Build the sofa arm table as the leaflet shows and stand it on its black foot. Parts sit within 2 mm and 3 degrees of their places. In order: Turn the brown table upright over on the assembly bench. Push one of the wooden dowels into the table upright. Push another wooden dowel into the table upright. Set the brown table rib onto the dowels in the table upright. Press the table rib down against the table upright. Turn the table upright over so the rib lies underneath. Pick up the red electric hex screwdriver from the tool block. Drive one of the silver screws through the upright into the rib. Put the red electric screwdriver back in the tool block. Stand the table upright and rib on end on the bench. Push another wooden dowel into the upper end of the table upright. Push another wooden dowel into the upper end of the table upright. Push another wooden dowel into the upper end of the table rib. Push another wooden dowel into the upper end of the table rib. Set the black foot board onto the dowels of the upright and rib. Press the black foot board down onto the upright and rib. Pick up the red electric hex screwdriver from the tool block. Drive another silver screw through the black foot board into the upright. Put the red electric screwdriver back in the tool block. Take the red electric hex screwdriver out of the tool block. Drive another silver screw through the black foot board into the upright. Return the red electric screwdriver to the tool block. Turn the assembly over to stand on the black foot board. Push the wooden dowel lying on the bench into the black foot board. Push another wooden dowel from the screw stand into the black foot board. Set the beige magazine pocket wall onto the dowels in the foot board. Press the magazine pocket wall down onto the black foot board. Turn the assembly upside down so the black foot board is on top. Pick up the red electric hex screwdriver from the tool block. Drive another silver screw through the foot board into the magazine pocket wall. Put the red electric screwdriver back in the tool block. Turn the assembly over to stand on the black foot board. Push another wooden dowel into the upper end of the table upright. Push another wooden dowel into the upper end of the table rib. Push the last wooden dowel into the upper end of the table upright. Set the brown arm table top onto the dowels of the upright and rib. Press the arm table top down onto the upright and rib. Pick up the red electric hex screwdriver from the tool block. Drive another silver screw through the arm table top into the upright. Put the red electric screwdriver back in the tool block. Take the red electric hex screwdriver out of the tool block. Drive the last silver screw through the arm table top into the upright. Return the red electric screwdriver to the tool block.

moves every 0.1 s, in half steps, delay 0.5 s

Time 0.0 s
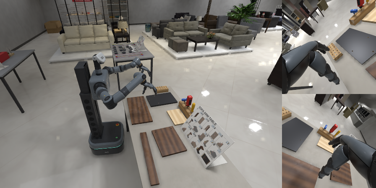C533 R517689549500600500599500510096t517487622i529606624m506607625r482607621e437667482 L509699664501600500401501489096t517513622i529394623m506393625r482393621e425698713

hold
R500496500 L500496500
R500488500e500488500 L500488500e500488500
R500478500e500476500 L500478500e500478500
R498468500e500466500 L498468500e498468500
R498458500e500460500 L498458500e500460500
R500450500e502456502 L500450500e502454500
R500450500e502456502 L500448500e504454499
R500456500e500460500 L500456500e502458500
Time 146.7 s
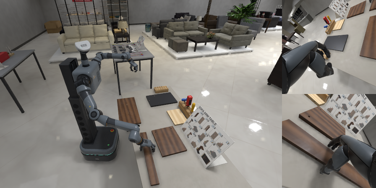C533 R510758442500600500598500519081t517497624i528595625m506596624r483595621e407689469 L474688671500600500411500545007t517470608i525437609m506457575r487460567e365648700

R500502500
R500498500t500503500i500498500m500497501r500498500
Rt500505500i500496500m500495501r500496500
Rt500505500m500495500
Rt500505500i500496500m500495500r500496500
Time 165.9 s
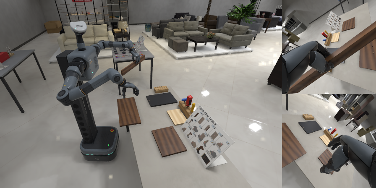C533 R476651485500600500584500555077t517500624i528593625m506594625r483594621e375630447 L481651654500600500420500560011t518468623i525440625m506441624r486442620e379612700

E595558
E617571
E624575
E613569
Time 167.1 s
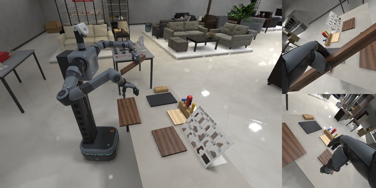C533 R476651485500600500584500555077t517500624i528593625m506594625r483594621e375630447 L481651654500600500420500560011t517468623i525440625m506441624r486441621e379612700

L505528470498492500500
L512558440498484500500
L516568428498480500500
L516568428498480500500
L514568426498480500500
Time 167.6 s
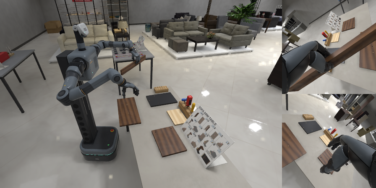C533 R476651485500600500584500555077t517500624i528593625m506594625r483594621e375630447 L481651654500600500420500560011t517468623i525440625m506441624r486441621e379612700

L512566428498480500500
L506568426496480498500
L502568426496482498500
L496568426498482498500
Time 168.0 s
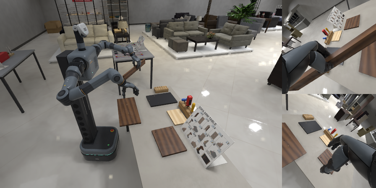C533 R475651485500600500584500555077t517500624i528593625m506594625r483594621e375630447 L483663642499600499413500550011t516468623i525440625m506440624r486441621e384611700

L490568426498480500500
L482568428498480500500
L476568431498480498500
L466570433498480498500
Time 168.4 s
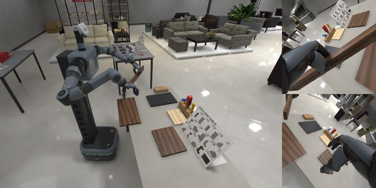C533 R476651485500600500584500555077t517500624i528593625m506594625r483594621e375630447 L486681625499600497406500534011t516468623i525440625m506440624r486441621e394634693

L460568435498480500500
L456564437498482500500
L452562439498482500500
L446562443498482500500
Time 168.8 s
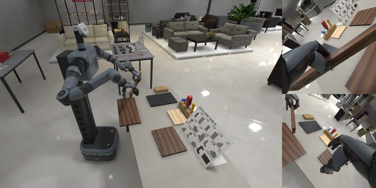C533 R476651485500600500584500555077t517500624i528593625m506594625r483594621e375630447 L483696610500600496402500520011t516468623i525440625m506440624r486441621e396652682

L444562443496482500500
L444560443496482500500
L445560445498484500500t508455474
L447562447498484500500e475526451
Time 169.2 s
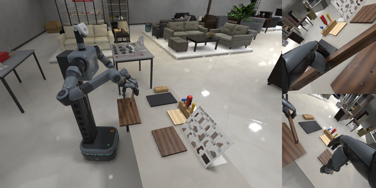C533 R476651485500600500584500555077t517500624i528593625m506594625r483594621e375630447 L475710598500600495400501507011t516468623i525440625m506440624r486441621e394662673

L453562451498484500500e479522455
L469558469e487514466
L486548488e494506482
L496526500e498502494
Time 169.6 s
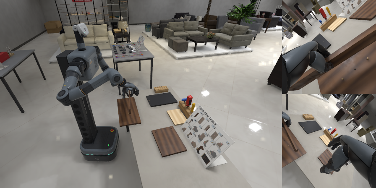C533 R475651485500600500584500555077t517500624i528593625m506594625r483594621e375630447 L464724585501600493400500493011t516468623i525440625m506440624r486441621e387672662

L500508502e500502500
Le502500500
hold
L500498500
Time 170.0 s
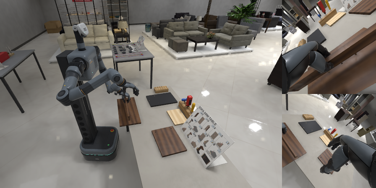C533 R475651485500600500584500555077t517500624i528593625m506594625r483594621e375630447 L455738577501600493401500484011t517468623i525440625m506441624r486441620e382677652

L504504502498498500500
L510512504
L512514502
L512512502498500498500
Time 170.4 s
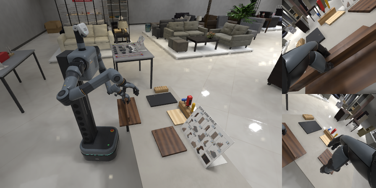C533 R476651485500600500584500555077t517500624i528593625m506594625r483594621e375630447 L455740577501600493401500484011t517468623i525440625m506441624r486441620e382677651

L506506502
hold
L498498500
hold
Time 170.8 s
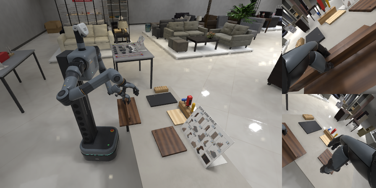C533 R475651485500600500584500555077t517500624i528593625m506594625r483594621e375630447 L457742577501600492401500483011t517468623i525440625m506441624r486441620e382677651

hold
L500502500
L500504500500500502500
L498504500
L498504500
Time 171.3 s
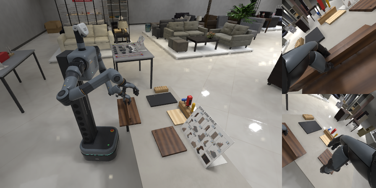C533 R475651485500600500584500555077t517500624i528593625m506594625r483594621e375630447 L458744577502600492401500483011t517468623i525440625m506441624r486441620e383677650

L498504500
L500504500
L500508500
L500510500
L500512500
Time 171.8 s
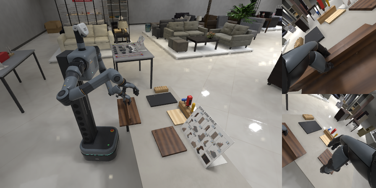C533 R476651485500600500584500555077t517500624i528593625m506594625r483594621e375630447 L458745577501600492401500483011t517468623i525440625m506441624r486441620e383677650

L500516500
L500520500
L500522500
L498524500t507453472i498527486m500513494
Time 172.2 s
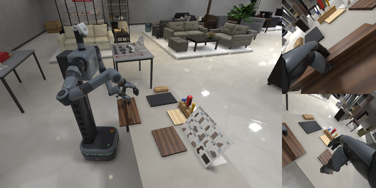C533 R475650485500600500584500555077t517500624i528593625m506594625r483594621e375630447 L458746577501600492401500483011t517468623i525441625m506441624r486441620e383677649

L498526500
L500526500
hold
hold
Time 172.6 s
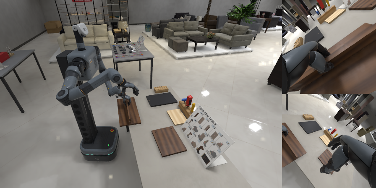C533 R475650485500600500584500555077t517500624i528593625m506594625r483594621e375630447 L458746577502600492401500483011t517468623i525441625m506441624r486441620e383678649

R517536526502502500500t500505500i499494500m500495500r500495500 L500518500
R529570551502504498500t500510500i499489500m500489500r501489500 L500512500502502502500t505462483i498521491m500510496r500504499
R534582563502504498500t500511500i499488500m500488500r501489500 L500506500t501486496i499508498m500504499r500502500
R530582567502502498500t500511500i499488500m500488500r501489500 L500502500t500501500i500499500m500500499r500499500e506498504
R524582567502502496500t500510500i499488500m500488500r501488500 L500502500t500501500m500499500
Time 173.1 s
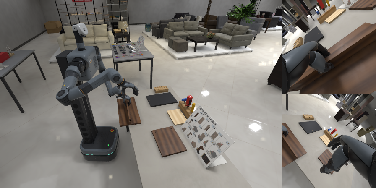C533 R475650485500600500584500555077t517500624i528593625m506594625r483594621e375630447 L458747577502600492401501483011t516468623i525441624m506441624r486441620e383678649

R518580568502504494500t500510500i499488500m500487500r501488500 Lt500499499i500501499m500500499r500500499
R510580568502504494500t500509500i499488500m500487500r501488500 Lt500499500i500500499r500499500
R500582568502504496500t500509500i499488500m500487500r501487500 L500500500t500502499i500497500m500497500r500496500
R492582568502504496500t500510500i499494500m500494500r501492500 L500492502t500508500i501490500m500489501r499490500
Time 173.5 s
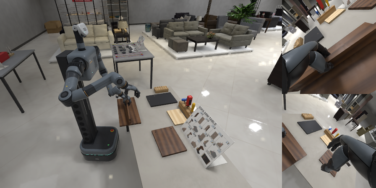C533 R480664496501600501585499553057t517509624i527582625m506583625r484584621e379636449 L458747577501600493401500484013t517469624i525440625m506440624r486441621e383678649

R482584569502504496500t500511500i499494500m500494500r501494500 L500482502t500512499i501485500m500483500r499488500
R472580567502502496500t500505499i500495499m500497499r500497500 L498472502t500508500i501490500m500489500r499490500
R464578565502502496500t502519494i499486496m500492497 L498464502m500496500
R456574561500504496500t500503500i500499500m500499500 L498456504t500499500
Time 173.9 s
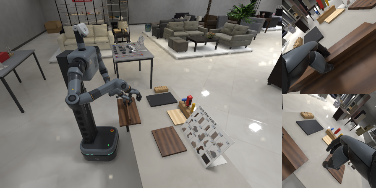C533 R483680508503600502586496551034t517519624i526570625m506570625r485571621e382644453 L458747577501600492401500484016t516471624i525439625m506439624r486440620e384678649

R450572559500504496500t501512496i500495498m500497498 L496452508t501494500i500502500r500502501
R446572559502502496500t499493502i501507502m500503501 L485460522504508494500t501489500i499508500m500507500r501508500e491486536
R443570558502502496500t499495502 L471474537508518490500t500488500i499511500m500511500r501511500
R443568558 L463482545510520488500t500490500i499512500m500512500r501510500
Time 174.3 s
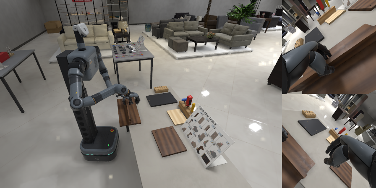C533 R480697523506600504587493548014t517530624i525561625m506561625r486562621e380656462 L458743577501600492401500484039t516481623i526426625m506425624r485429620e383677650

R444568558502502498500 L461486545510520488500t500497500i500502500m500501500r500503500
R455566545502502498500 L471502533506516492500t502482494i499510497m500504498r500503500
R471560529 L483518520504510494500t500499500i500502500m500503500
R488536512 L492518508t501490497i499508498m500505499
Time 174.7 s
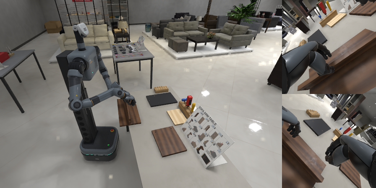C533 R468715538509599505588490546003t517538622i524557624m506558624r486561621e368668474 L455733581504600494401503488028t517474623i526430625m506429624r485431621e380674658

Lt502480491i499514495m500508498
R500502498 Lt500505502i500498501m500499501
Lt501495498i500504499m500502499
L502500500t500512504i500495502m500497502
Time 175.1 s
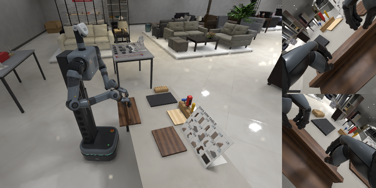C533 R457729549511599505589488544011t516533624i525561625m506560624r486561621e359673485 L449732589511599499401511502007t518461621i525440623m506436624r486438621e375669668

R502508498 L506508502
R506518498 L510516502t499509503
R506520498 L510518500
R504516500 L510518502
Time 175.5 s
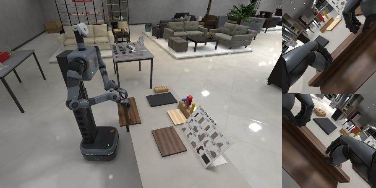C533 R457732550511599506589488544011t516533624i525561625m506560624r486561621e358673485 L448733590512599500401512503000t517455619i524445623m506443623r486439621e375669668

R502514500 L506516502
R502512500 L504512500
R500512500 L502510500
R500516498 L500512500
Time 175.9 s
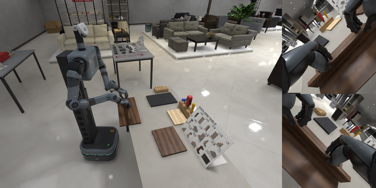C533 R457735549511599506589488544011t516533624i525561625m506560624r486561621e359674486 L450735590512599500401512503009t517466623i525440625m506440625r486440621e376670667

R500520498 L500516500e508502500
R500524498 L502522500i500498500
R500528498m500501501 L502524500
R500530498i500503501 L500526500m500498501
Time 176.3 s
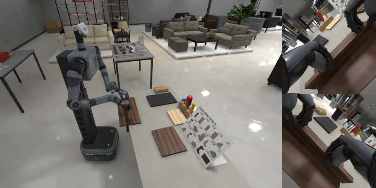C533 R458737549511599506589487544010t516533624i525559624m506560624r486561621e359674487 L451738590512599500401512503010t517467624i525441625m506440624r486440621e376670666

R500532496i500505502 L500528500i500496502m500497502
R500534496m500503502 L500530500i500495502m500496502
R500538496i501507503m500504502 L500534502
R500540496i501508503 L500536502i501494503m500495503
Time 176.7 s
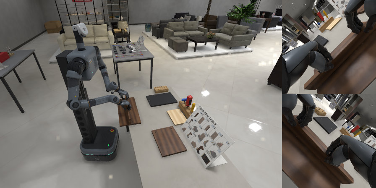C533 R458738550512599507589486544009t516533624i524558623m506559624r486561621e360675488 L451739590514599499401514503008t517467624i525442624m506442623r486440621e378670666

R498542494i501509504m500505503 L502538500i501493503
R500546494496502506500i501511504m500506503 L502542500i501492503m500494503
R500548496 L502544500
R510506500500500502500i501513504m500507503 L510506500500500502500i501490503m500493504
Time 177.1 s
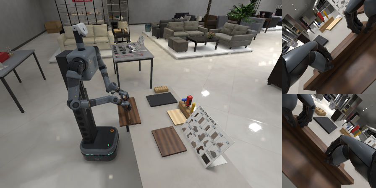C533 R459739550513599507589485544008t516533624i524556623m506558623r486561621e360675488 L452740590514599499401514503008t517467624i524443623m506442623r486440621e378671665

Ri501515504 Li501489504m500492504
Rm500505502 L512506498i501493502
Ri500498499m500504502 Li500503499
Ri499493498 Li499506498
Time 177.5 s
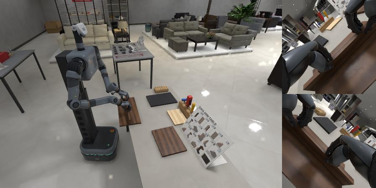C533 R459740550514599507589484543007t516533624i524555623m506558624r486561621e360675489 L452741590515599499401515503007t517467624i524444623m506442623r486440621e378671665

Ri499492498 Lm500493503
R502496500 L504496500i500503499
R502480500 L504480500
R500466500m500499500 L502466502m500501500
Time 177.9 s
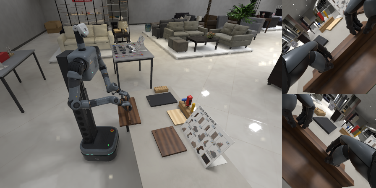C533 R460740550514599508589484543015t516533624i525569627m506560624r486561621e360676489 L453741590515599499401515502013t517467624i525433627m506441624r486440621e377671665

R498458500m500497499 L498460502m500505498
R498470500 L498470500
Rm500498499
R502500500 L500500500
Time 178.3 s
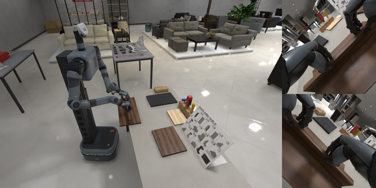C533 R460740550513599507589485543013t516533624i525562625m506563626r486561621e360675489 L453740590515599499401515503013t517467624i525439625m506436626r486440621e377671665

R502500500m500499499
hold
B495500495
B484500482
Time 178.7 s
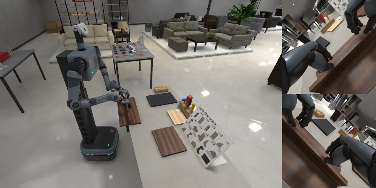C533 R460732550513599507589485543012t516533624i525560625m506562626r486561621e360674486 L453733590515599499401515503011t517467624i525440625m506438625r486440621e377670667

B469501464
R492498498 L494496498e508498502 B456502447
R488496497 B448503437
L492496499 B445504435
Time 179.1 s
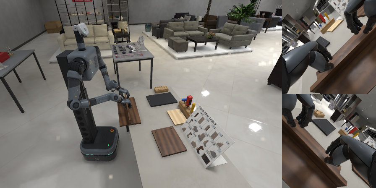C533 R460732550513599507589485544011t516533624i525560625m506560625r486561621e360674486 L453733590514599499401514503011t517467624i525440625m506439625r486440621e377670667

B446504437
L502502502 B453503447
B464502461
B479501477
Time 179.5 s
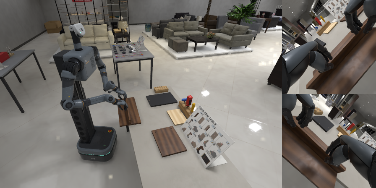C533 R442732539513599506593485534011t516533624i525560625m506560624r486561621e330674487 L440733580514599497402514513011t517467624i525440625m506439625r486440621e372670665

R508504499 L508504499
L509504501
hold
R501500502
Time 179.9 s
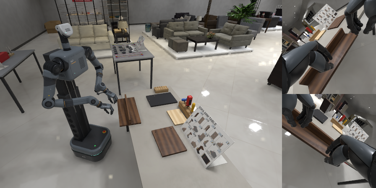C533 R415732528515599504597485518011t516533624i525560625m506560624r486561621e301674493 L419732568514599495405515529011t517467624i525440625m506439625r486440621e367670663

hold
R496498501 L496498499
hold
hold
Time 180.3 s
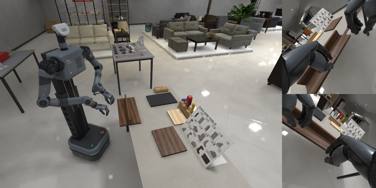C533 R408732525515599503598485514011t516533624i525560625m506560624r486561621e293674496 L414733566513599494407514533011t517467624i525440625m506439625r486440621e366670663

hold
hold
R498500501 L498500501
R498506501e500506500 L498506501e500506500
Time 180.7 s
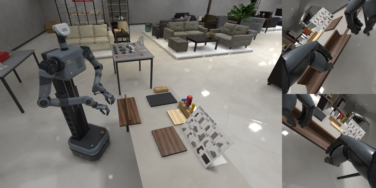C533 R408732526515599503598485514011t516533624i525560625m506560624r486561621e293674496 L414733566513599494407515533011t517467624i525440625m506439625r486440621e366670663

R500514500e500514500 L500514500e500516500
R502524499e500524500 L502524499e500524500
R502530499e500532500 L500530500e500532500
R500538500e500538500 L500538500e500538500
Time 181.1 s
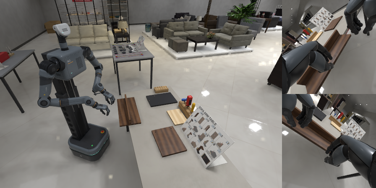C533 R409732526515599503598485514011t516533624i525560625m506560624r486561621e293674496 L414733566513599494407514533011t517467624i525440625m506439625r486440621e366670663

R498544501e500542500 L500544500e499542498
R500552500e501544502 L500550500e499544498
R500550500e501544502 L500550500e499544498
R500544500e501542502 L500546500e499542498
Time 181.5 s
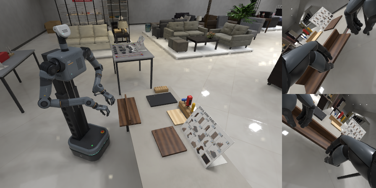C533 R408735526515599503598485514011t516533624i525560625m506560624r486561621e293677496 L414736566513599494407514533011t517467624i525440625m506439625r486440621e366673663

R500540500e498540501 L500540500e500540500
R500540500e500540500 L500540500e500540500
R500538500e500540500 L500538500e500540500
R500540500e500540500 L500538500e500540500
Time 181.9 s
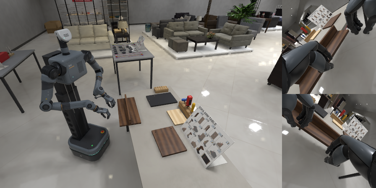C533 R408745526515599503598485514011t516533624i525560625m506560624r486561621e294686496 L414746566513599495407514533011t517467624i525440625m506439625r486440621e366682663

R500540500e500540500 L500538500e500540500
R500540500e500540500 L500542500e500540500
R500540500e500540500 L500540500e500540500
R500538500e500540500 L499538498e500540500
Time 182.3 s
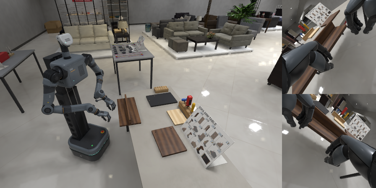C533 R408755526515599503598485514011t516533624i525560625m506560624r486561621e294695496 L414756566513599494407514533011t517467624i525440625m506439625r486440621e366691663

R500540500e500540500 L500540500e500540500
R500540500e500540500 L500540500e500540500
R500538500e500540500 L500538500e500540500
R500540500e500540500 L500540500e500540500
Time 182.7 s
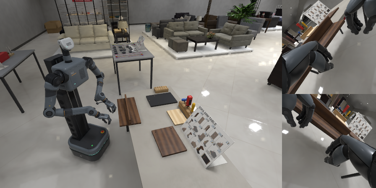C533 R408765526515599503598485514011t516533624i525560625m506560624r486561621e294706496 L414766566513599494407514533011t517467624i525440625m506439625r486440621e366702663

R500540500e500540500 L500540500e500540500
R500538500e500540500 L500540500e500540500
R500540500e500540500 L500540500e500540500
R498540501e500540500 L500540500e500540500
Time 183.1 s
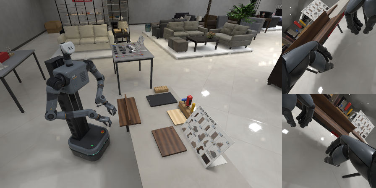C533 R408773526515599503598485514011t516533624i525560625m506560624r486561621e294713496 L414773566513599494407514533011t517467624i525440625m506439625r486440621e366708662

R500538500e500540500 L500538500e500540500
R500540500e500540500 L500540500e500540500
R500538500e500540500 L500538500e500540500
R500538500e500540500 L500538500e500540500
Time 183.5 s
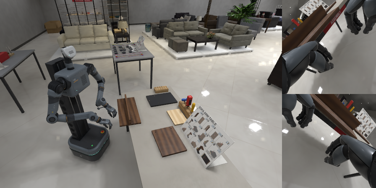C533 R409781526515599503598485514011t516533624i525560625m506560624r486561621e294722496 L414782566513599494407514533011t517467624i525440625m506439625r486440621e366717662

R500540500e500540500 L500538500e500540500
R500542500e500540500 L498540501e500540500
R500536500e499540498 L500538500e501540502
R500530500e499540496 L500532500e501540502
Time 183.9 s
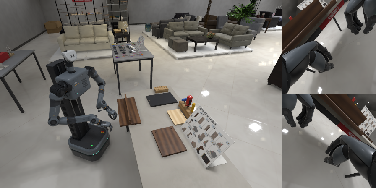C533 R408790526515599503598485514011t516533624i525560625m506560624r486561621e294731496 L414791566513599494407514533011t517467624i525440625m506439625r486440621e366726662

R500522500e499532496 L500522500e501532504
R500514500e499518498 L500514500e501518502
R500506500
L500502500
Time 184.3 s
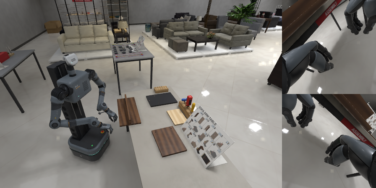C533 R408800526515599503598485514011t516533624i525560625m506560624r486561621e293742496 L414801566513599494407514533011t517467624i525440625m506439625r486440621e366737663

hold
hold
E508491
E529469
